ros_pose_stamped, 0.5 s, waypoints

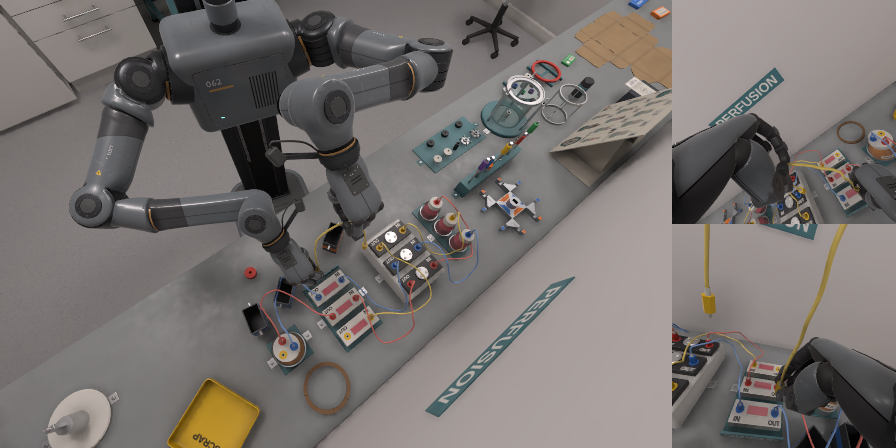R 576 12 982, 5 39 -92, 100 -1 5, 0, tips 14 42 122, 25 61 126, 6 48 121, -13 41 60. L 581 75 1241, 0 0 -100, -96 -27 0, 0, tips 17 -39 108, 24 -51 109, 6 -45 65, -13 -42 58. Base. Camera 778 -64 1780, -35 20 -92, 38 92 6
right_pose: {position: {x: 0.5759, y: 0.0118, z: 0.9824}, orientation: {x: -0.692, y: -0.693, z: -0.158, w: 0.124}}
right_gripper: {position: 0.0000}
right_thumb: {thumb_x: 0.0141, thumb_y: 0.0420, thumb_z: 0.1222}
right_index: {index_x: 0.0247, index_y: 0.0607, index_z: 0.1258}
right_middle: {middle_x: 0.0056, middle_y: 0.0480, middle_z: 0.1205}
right_ring: {ring_x: -0.0133, ring_y: 0.0406, ring_z: 0.0597}
left_pose: {position: {x: 0.5811, y: 0.0750, z: 1.2415}, orientation: {x: 0.797, y: -0.604, z: 0.000, w: 0.001}}
left_gripper: {position: 0.0000}
left_thumb: {thumb_x: 0.0174, thumb_y: -0.0386, thumb_z: 0.1078}
left_index: {index_x: 0.0242, index_y: -0.0508, index_z: 0.1095}
left_middle: {middle_x: 0.0056, middle_y: -0.0449, middle_z: 0.0647}
left_ring: {ring_x: -0.0135, ring_y: -0.0422, ring_z: 0.0579}
base: {forward: 0.0000, left: 0.0000, turn_left: 0.000}

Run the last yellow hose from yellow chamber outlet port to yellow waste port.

right_pose: {position: {x: 0.5786, y: -0.0033, z: 1.0725}, orientation: {x: -0.693, y: -0.691, z: -0.159, w: 0.134}}
right_thumb: {thumb_x: 0.0254, thumb_y: 0.0856, thumb_z: 0.0921}
right_index: {index_x: 0.0217, index_y: 0.0257, index_z: 0.1078}
right_middle: {middle_x: 0.0056, middle_y: 0.0321, middle_z: 0.1094}
right_ring: {ring_x: -0.0133, ring_y: 0.0416, ring_z: 0.0569}
left_pose: {position: {x: 0.5825, y: 0.0763, z: 1.2212}, orientation: {x: 0.794, y: -0.601, z: 0.060, w: 0.064}}
left_gripper: {position: 0.0001}
left_thumb: {thumb_x: 0.0178, thumb_y: -0.0432, thumb_z: 0.1056}
left_index: {index_x: 0.0242, index_y: -0.0460, index_z: 0.1061}
left_middle: {middle_x: 0.0056, middle_y: -0.0449, middle_z: 0.0646}
left_ring: {ring_x: -0.0134, ring_y: -0.0422, ring_z: 0.0578}
base: {forward: -0.0001, left: 0.0000, turn_left: 0.000}
